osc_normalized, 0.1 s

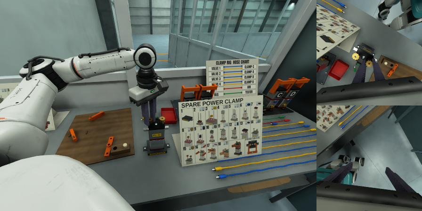R 260 -310 327, 0 0 -100, 0 -100 0, 128. L 403 287 205, 0 0 -100, -99 16 0, 23. Base. Head 36 36. Camera 141 52 540, 65 48 -59, 59 -81 0

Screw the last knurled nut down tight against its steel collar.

[0.000, 0.000, 0.000, 0.000, 0.000, 0.000, -1.00, 0.000, 0.000, 0.000, 0.005, 0.000, -0.347, 0.99, 0.000, 0.000, 0.000, 0.000, 0.000]
